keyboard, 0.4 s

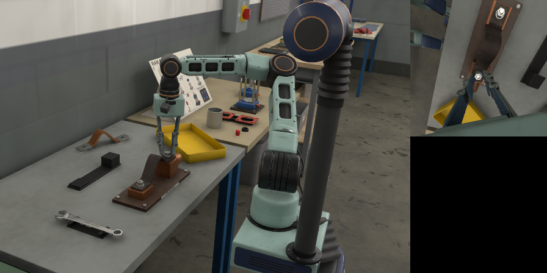R -88 595 1377, 0 100 0, -98 0 -18, 25. Base. Camera 704, 2 37 93, 100 -7 0

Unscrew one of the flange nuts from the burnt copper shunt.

> r1 e48
